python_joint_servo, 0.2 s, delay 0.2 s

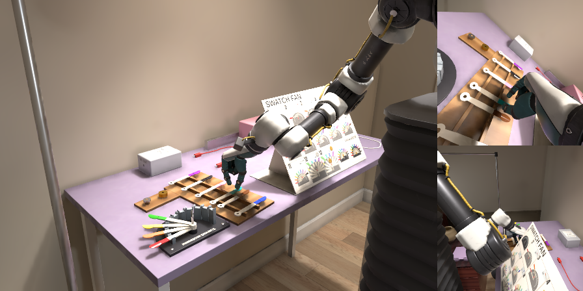R joints -27 36 109 -8 -83 99, 255 -491 50, 1 -5 -100, 15 -99 5, 7, tips 16 31 125, 16 62 126, 6 44 74, -10 40 66, -21 39 59. Torso joints 444. Base. Camera 858 232 508, -57 -75 -34, -79 61 -1
arm.servo_j([-0.465, 0.623, 1.907, -0.142, -1.455, 1.725])
arm.gripper.move(0.007)
arm.move_thumb(0.016, 0.031, 0.125)
arm.move_index(0.016, 0.062, 0.126)
arm.move_middle(0.006, 0.044, 0.074)
arm.move_ring(-0.010, 0.040, 0.066)
arm.move_little(-0.021, 0.039, 0.059)
torso.move(0.444)
base.move(0.000, 0.000, 0.000)

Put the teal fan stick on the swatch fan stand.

arm.servo_j([-0.455, 0.617, 1.901, -0.145, -1.455, 1.718])
arm.move_index(0.016, 0.062, 0.125)
arm.move_ring(-0.010, 0.040, 0.065)
